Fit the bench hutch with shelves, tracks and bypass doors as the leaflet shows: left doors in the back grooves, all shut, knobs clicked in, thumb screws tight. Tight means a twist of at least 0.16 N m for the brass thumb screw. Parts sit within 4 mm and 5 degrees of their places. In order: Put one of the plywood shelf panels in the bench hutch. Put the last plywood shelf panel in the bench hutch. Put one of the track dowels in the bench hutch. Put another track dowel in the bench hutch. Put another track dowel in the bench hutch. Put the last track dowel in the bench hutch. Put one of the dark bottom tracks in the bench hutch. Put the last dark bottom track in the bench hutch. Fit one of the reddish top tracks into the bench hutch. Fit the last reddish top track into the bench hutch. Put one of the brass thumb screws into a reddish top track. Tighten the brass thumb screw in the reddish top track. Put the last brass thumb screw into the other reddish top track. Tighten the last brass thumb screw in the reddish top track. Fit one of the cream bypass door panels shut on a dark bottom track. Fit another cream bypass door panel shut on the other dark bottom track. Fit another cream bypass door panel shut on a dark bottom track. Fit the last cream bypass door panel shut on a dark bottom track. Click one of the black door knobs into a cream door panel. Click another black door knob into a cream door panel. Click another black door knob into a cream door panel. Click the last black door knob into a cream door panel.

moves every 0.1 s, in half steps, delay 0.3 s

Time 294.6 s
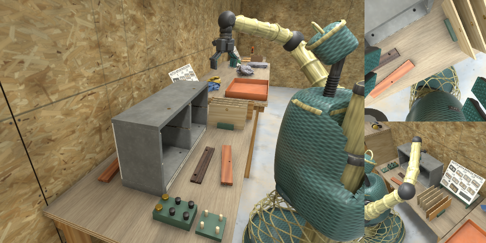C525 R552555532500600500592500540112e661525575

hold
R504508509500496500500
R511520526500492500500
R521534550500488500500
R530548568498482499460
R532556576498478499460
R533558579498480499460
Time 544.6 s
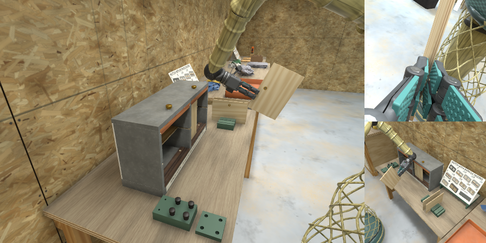C525 R585579493591540486488493401006e567466431

R502532492490476472500e483550518
R497536496490474472500e484556517
R495544504489474474500
R493548512490474477500
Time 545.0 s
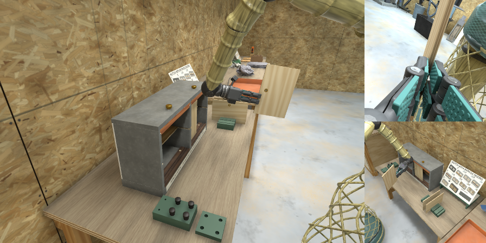C525 R586585488599517499501486401006e563476433

R489552517488472480500
R485560524487470482500
R480566533485468485500e492574494
R474574541482466491500e494570503
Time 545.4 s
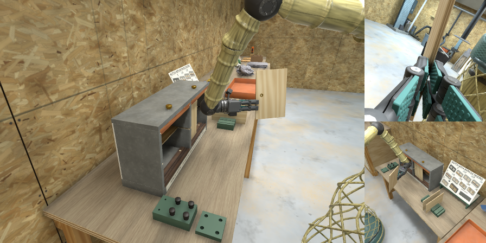C525 R584594490598499518517477404006e560491432

R469580547480466494500e496558525
R464586551479468500500e496552546
R463584553481470506500e498548538
R469570547485474508500e500536521
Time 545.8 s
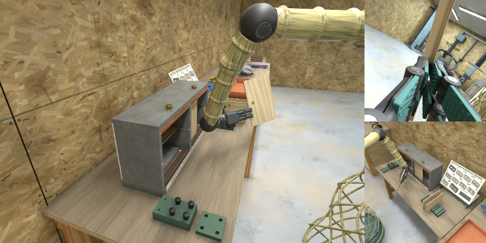C525 R579609497591493541536463414006e559506434

R478552533487480507500
R486526518
R496508507499496502500
R499498502
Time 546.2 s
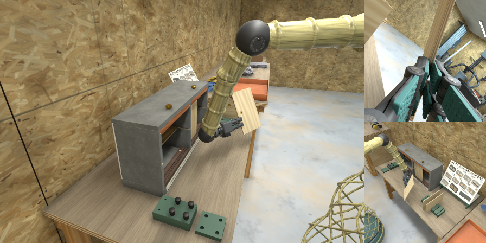C525 R572626507581502559553454429006e558515439

hold
B500500501
B500500508
B500500520
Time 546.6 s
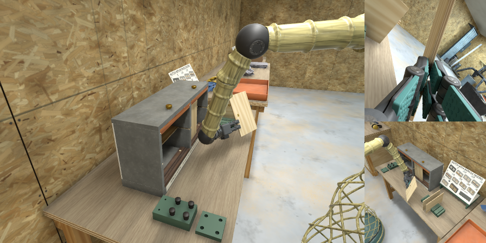C525 R571628509579504562556453432006e558515439

B500500534
R498498495 B500500548
R498498495 B500500559
R497500496 B500500567
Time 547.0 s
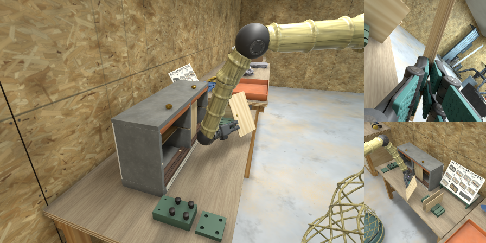C525 R566628504576504565559453434006e555515431

R499500497 B499500571
B499500573
B499500572
B499500568
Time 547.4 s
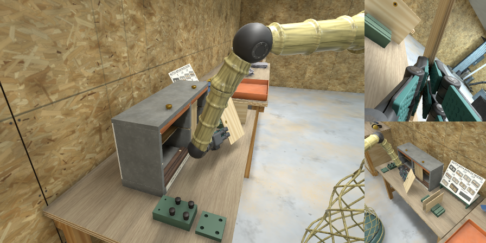C525 R545628477563504577570453446006e549516403

B500500560
B500500550
R501498503 B499500536
B499500522
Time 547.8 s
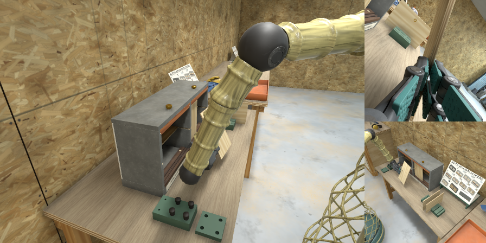C525 R529628444546504589579453461006e547516373

R502498505
R502500505
R501500503
hold
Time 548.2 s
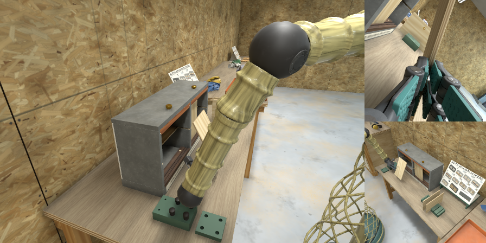C525 R524628428537504593583453469006e548515362

hold
hold
hold
R485498503
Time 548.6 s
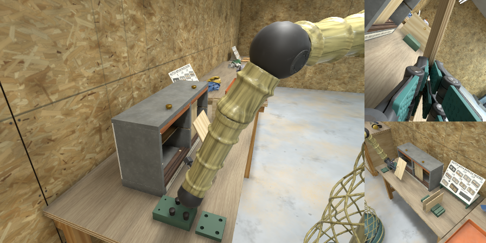C525 R524628429537504593583453469006e548515362

R469496508
R450496514
R439496517
R445500514
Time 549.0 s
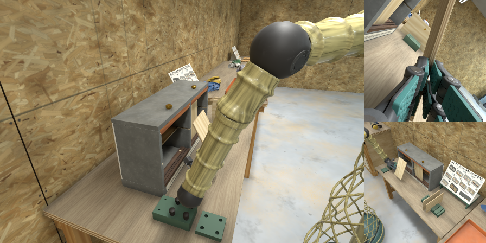C525 R522628429537504593583453469006e548516363

R459504510
R479502505
hold
hold
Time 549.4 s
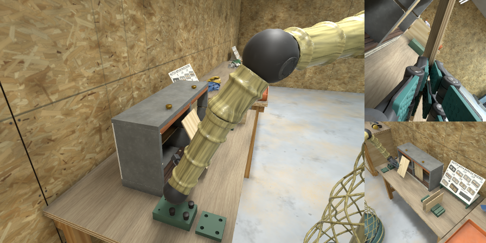C525 R510628432538504593583453468006e545521368

hold
hold
hold
hold
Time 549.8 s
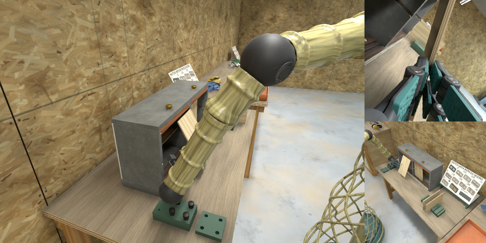C525 R508628432537504593583453469006e545521369

R486498506e493508514
R472498510503502499500e490510527
R468496513e491510525
R473494513e494510515
R484490505e497504505
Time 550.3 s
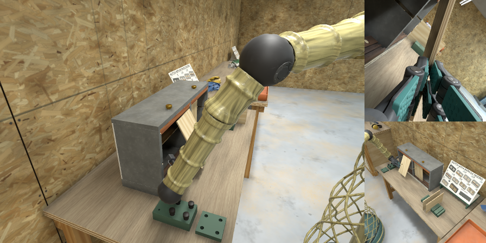C525 R505628433538503592582453468006e544522371

R496488500e500494500
R504492497503502499500e505496496
R508496497
R505498498
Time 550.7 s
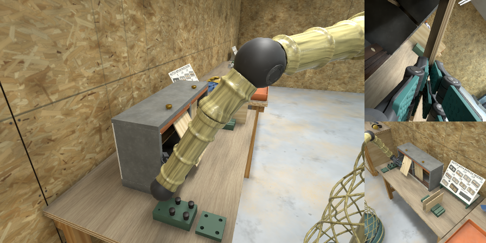C525 R502626435538503592582453468006e543523373

R500494500502498501500
R495496502501492507500
R488502505501488514500
R484506505502484517500
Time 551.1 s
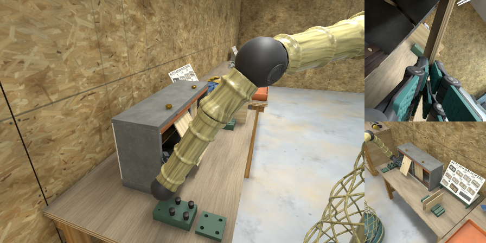C525 R502626435539503592582453467006e543522373

R481506506501482519500
R481504506501480519500
R483502507502478517500
R483500507503478515500
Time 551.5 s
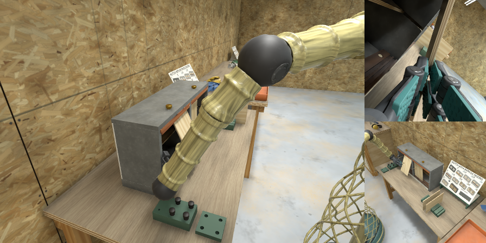C525 R499627436530507595589463475006e545522369

R486500506502482513500
R492500503503488508500
hold
hold
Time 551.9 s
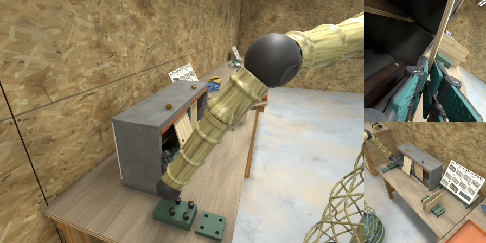C525 R495628437517509598595474486007e547521365

hold
R492498503503490506500
R486498506503484511500e508502484
R483496507505480512500
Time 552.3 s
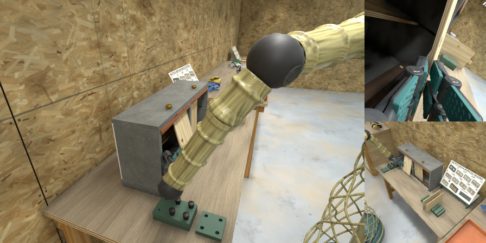C525 R495628437515509598596475487007e548521364

R480494508506478514500
R477496508508480515500
R477498508509480514500
R480500508507480513500
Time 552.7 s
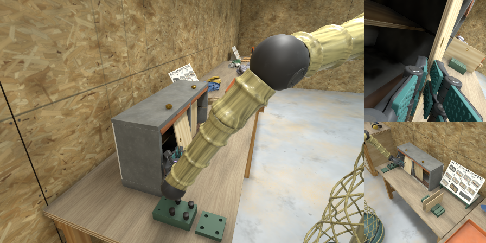C525 R491628439503507600599485498008e550522360

R483500507506482510500
R491500504504488505500
R496500500503492499500
hold
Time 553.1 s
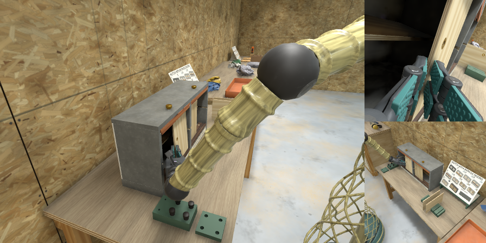C525 R487628441492502600600497508009e553527357

hold
hold
R498498499499498497500
R498498499496498498500
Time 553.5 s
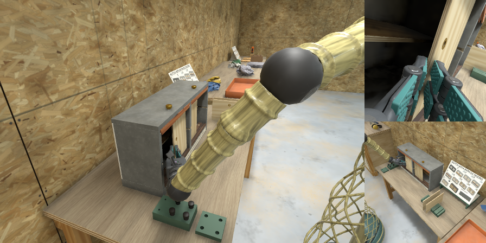C525 R486628441489501599599498511009e554527356

R496500498496498500500
R498502499496498500500
R498500499496498500500
R498500499
R497500501
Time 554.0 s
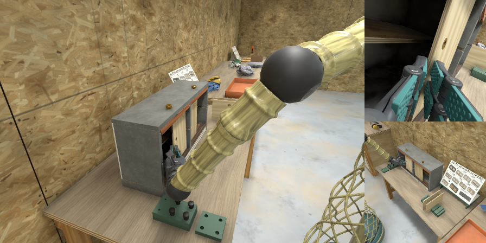C525 R486628440490503599599499510009e553527356

R497502501
R496502500497496501500
R496502500496496503500
hold
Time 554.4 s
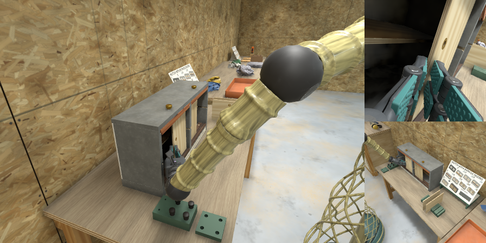C525 R486628440490503599599499510009e553526356

R497502501
hold
R497502501496498503500
hold
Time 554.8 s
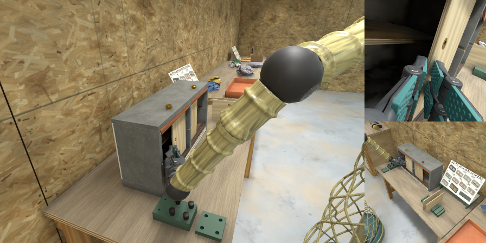C525 R485628440489503599599500511009e553527356

R497500501496498503500
R495498502499498502500
R494498503502498501500
R497502505504498500500
R500504504505498498500
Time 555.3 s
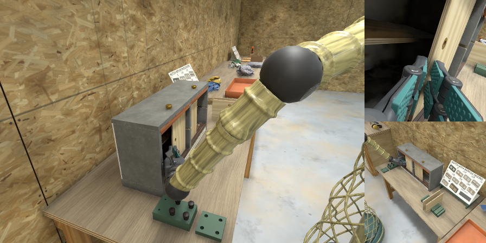C525 R485628440489504599599502511009e553527356

R503506504505498496500
R504506502505496496500
hold
R501500498
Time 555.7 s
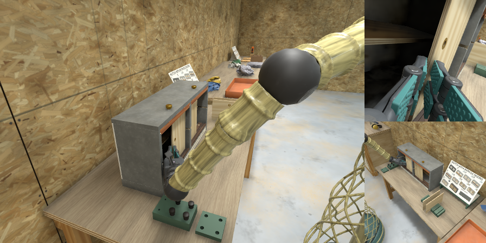C525 R485629441490502599599502510009e553529357

R501498498499498497500
hold
R500500500498500499510
R499500502501500498509
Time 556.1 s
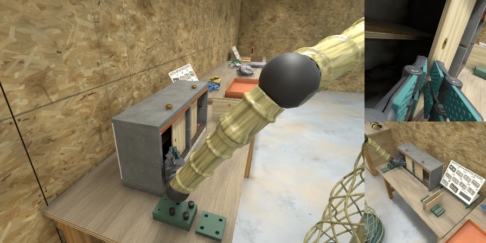C525 R485630441489501599599501511009e553530356

hold
hold
R502498496
R505498482e502492496
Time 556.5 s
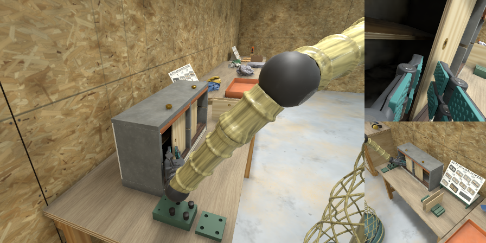C525 R485630441489501599599500511018e553530357

R512500473
R535500480
R557500503500498500500
R555498542500496500500
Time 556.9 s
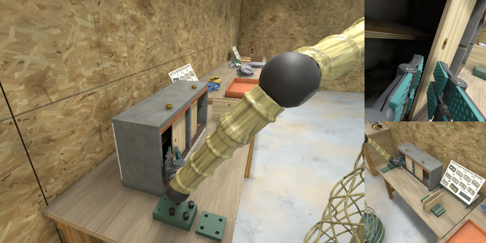C525 R485629439489501599599500511018e554529356

R540498578500496500500e500498500
R531498596502494501500e490506515
R528500596502494501500
R529498590500494500500
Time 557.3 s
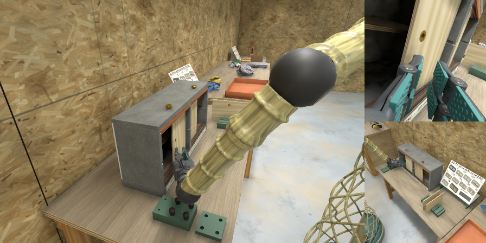C525 R496629443486501599599500514018e556527352

R525496581500494500500
R508498558
R487500529
R477500492
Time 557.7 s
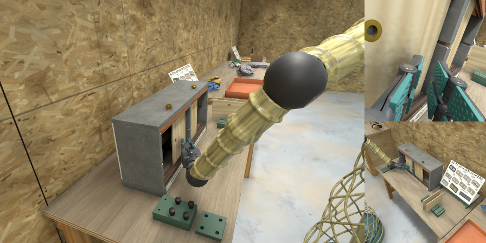C525 R501629464482500598598500518018e555531354

R478500465
R475500448e500488496
R474500443
R474500443
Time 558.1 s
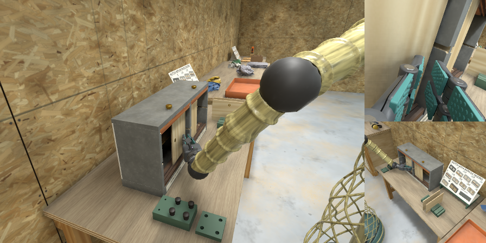C525 R499629467481500598598500519016e554532356

R474500441
R474500441
R473500440
R474500441
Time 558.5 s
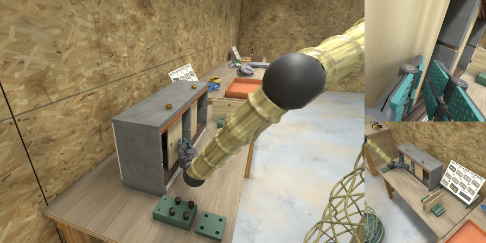C525 R495629456482500598598500518016e555530354

R475500444e503496495
R478500452
R482500461
R485500465
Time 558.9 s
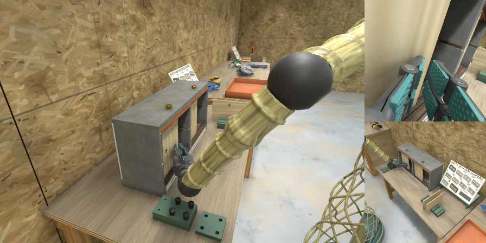C525 R490629444482500598598500518016e557529352

R487500468
R491498479
hold
hold
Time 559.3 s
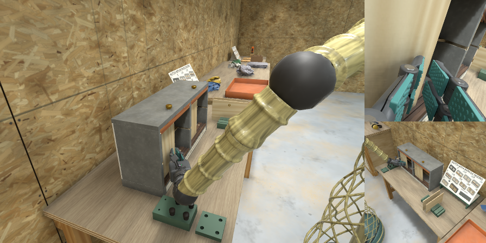C525 R487629436481500598598500519016e557529351

hold
R519496490
R542494481e509474482
R563494475e500458491
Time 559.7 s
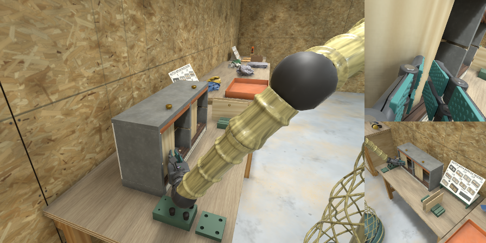C525 R486629434482500598598500518016e557529351

R574494476e493450501
R570498478e490460506
R557498482e492468507
R532498490e494482506
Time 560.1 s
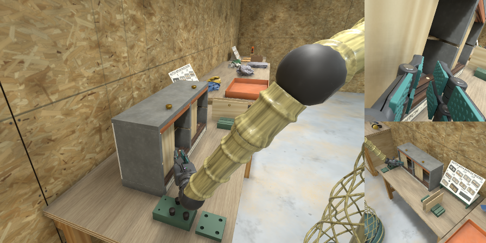C525 R496628430481500598598500519018e558521348

Re494496508
R502500501
hold
hold
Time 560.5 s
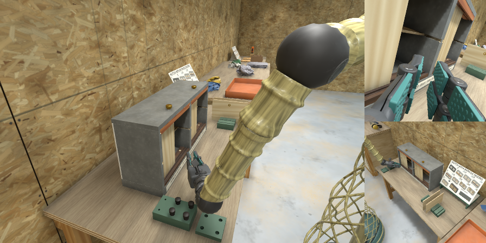C525 R506628428481500598598500519018e557517349

B500500493
B500500480
R501500503 B500500465
R502500505 B500500451
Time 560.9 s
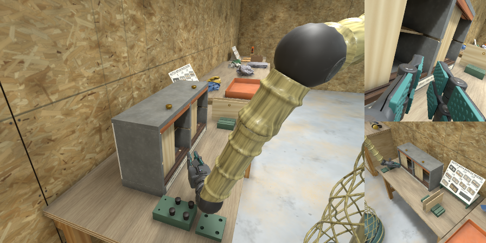C525 R506628428481500598598500519018e557517350

R502500505 B500500441
B500500434
B500500428
R502500501 B500500426
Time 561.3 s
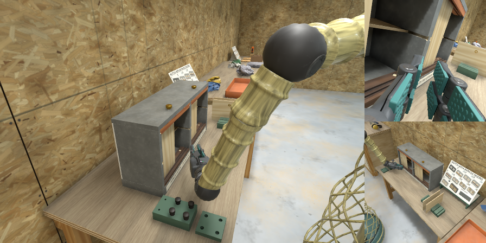C525 R513628450493500600600500507018e554517370

B500500428
B500500433
B500500441
R499498497 B500500452
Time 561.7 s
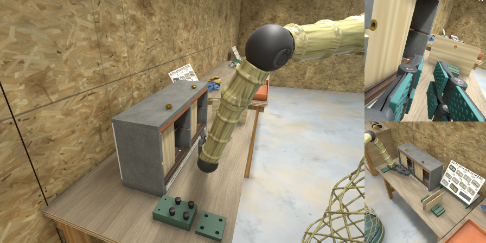C525 R532628488514500599599500486018e554517401

B500500465
R497498496 B500500479
hold
R496500495
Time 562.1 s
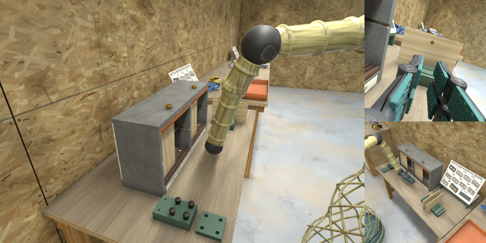C525 R552628514530500595595500470018e559517421

R497500496
hold
hold
R502496501494494494500e497478519
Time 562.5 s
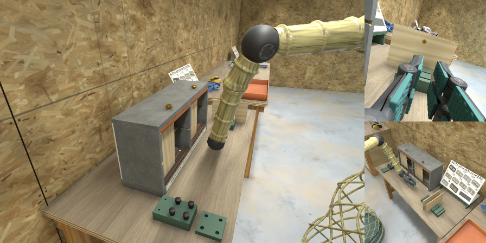C525 R554628516533500595595500467018e559517423

R503492504486488488500
R503490506479484484500
R503490506475480482500e497438535
R502488505475480480500e498426560
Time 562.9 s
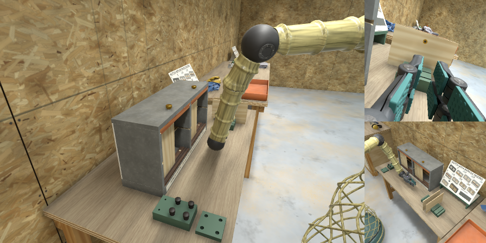C525 R554628517530502595595496470018e559513425

R502488510475482480500e501434546
R506490510475482480500e504444522
R505484512475482478508
R508484511474482477500
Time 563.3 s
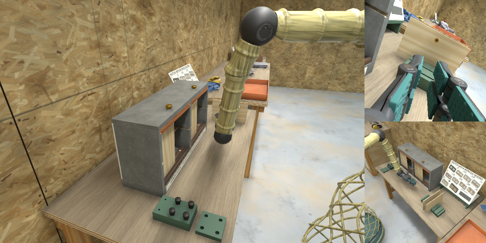C525 R555626518518516597597479486018e559499433

R508484515473484479500
R508482520475484480500
R508480523475484480500
R513476527473484479500
